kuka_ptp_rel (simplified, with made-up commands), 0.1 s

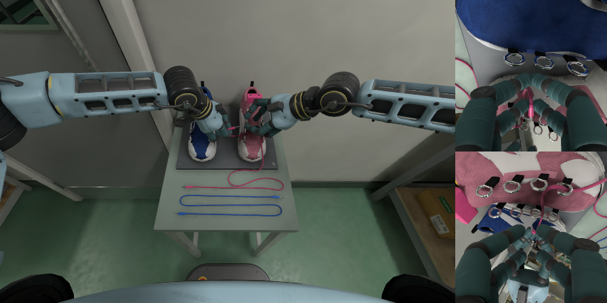R joints 103 56 -112 115 -82 31 43, 513 -71 972, 32 64 -70, -90 -2 -44, 12, tips 19 -14 131, 19 14 131, -19 14 131, -19 -14 131. L joints 94 33 -103 102 -98 53 79, 525 15 922, 27 -36 -90, 96 15 23, 0, tips 19 6 130, 19 -6 130, -19 -9 131, -19 10 131. Torso joints 682. Base. Head 0 55. Camera 142 0 1371, 56 0 -83, 0 -100 0

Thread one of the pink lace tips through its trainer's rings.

R: PTP_REL {A1 -2.83, A2 -0.12, A3 1.67, A4 -1.77, A5 3.99, A6 -0.08, A7 -4.45}
L: PTP_REL {A1 -0.99, A2 0.13, A3 -0.17, A4 -0.38, A5 -1.09, A6 -2.21, A7 -2.73}
